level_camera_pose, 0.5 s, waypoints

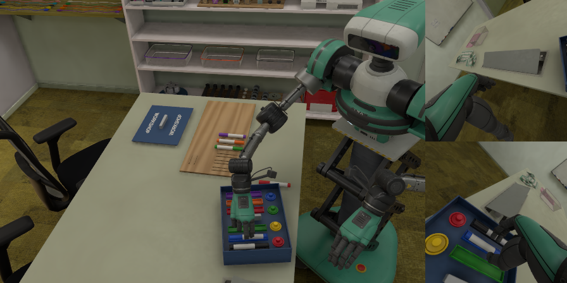R 51 1102 882, 0 100 0, 1 0 -100, 28, tips 15 26 125, 24 68 126, 7 68 126, -10 40 65, -22 39 58. L 307 951 684, -1 100 0, 79 1 62, 96, tips 15 12 123, 21 -106 124, 4 -106 125, -13 -107 122, -28 -104 102. Base. Camera 1196, -4 63 78, 100 6 0
R513776470500600500501500400028t500500500i500500500m500500500r500500500l500500500 L577738421499600500579501562096t500500500i500500500m500500500r500500500l500500500 B500500500

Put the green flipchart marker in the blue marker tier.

R508773518500600500493500400028r500500501l500500501
